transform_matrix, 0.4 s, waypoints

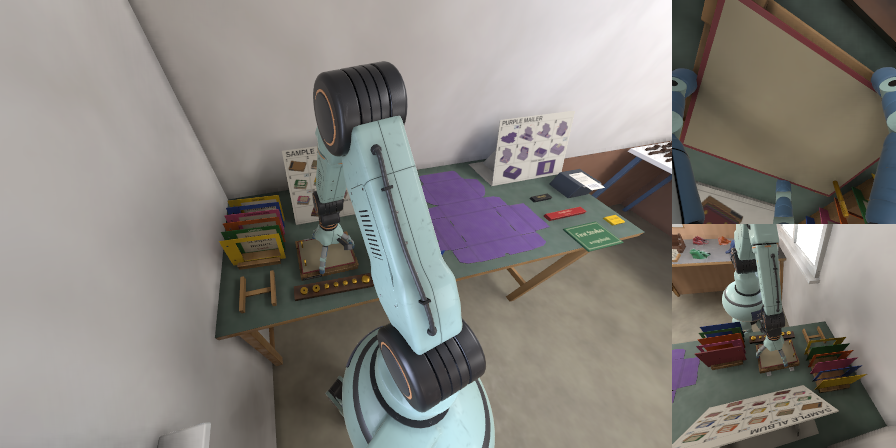R 378 -143 37, 0 0 -100, 49 87 0, 142, tips 0 -85 144, 75 43 144, -76 43 144. Base. Head -43 50. Camera 27 157 731, 47 -45 -76, -69 -73 0
matrix: -0.871 0.492 -0.003 0.378 0.492 0.871 0.003 -0.143 0.004 0.001 -1.000 0.037; gripper: 0.142; thumb: 0.000 -0.085 0.144; index: 0.075 0.043 0.144; middle: -0.076 0.043 0.144
base: 0.000 0.000 0.000
head: -0.757 0.865

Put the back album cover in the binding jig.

matrix: -0.871 0.491 -0.003 0.378 0.491 0.871 0.004 -0.143 0.005 0.002 -1.000 0.030; thumb: 0.000 -0.080 0.146; index: 0.058 0.038 0.149; middle: -0.059 0.039 0.149
head: -0.755 0.865
